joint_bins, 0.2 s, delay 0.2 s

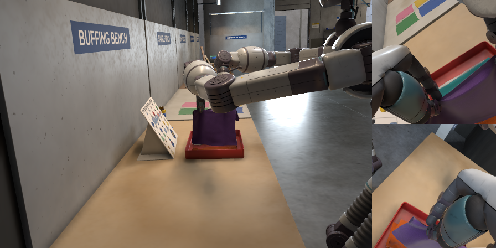R joints 99 68 -76 100 121 -81 -73, 610 -333 252, -1 -1 -100, -22 98 -1, 0, tips 22 51 151, 30 69 154, 6 67 153. L joints 98 2 -74 69 81 -63 -15, 752 -301 231, 0 1 -100, -21 98 1, 0, tips 21 -52 152, 30 -70 154, 6 -67 152. Torso joints 490. Base. Camera 272 1367 586, 31 -92 -24, -95 -31 -5

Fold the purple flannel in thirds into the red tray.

127 129 128 124 129 125 123 0 128 128 128 128 128 128 128 128 128 131 124 123 122 131 133 127 0 128 128 128 128 128 128 128 128 128 129 128 128 128
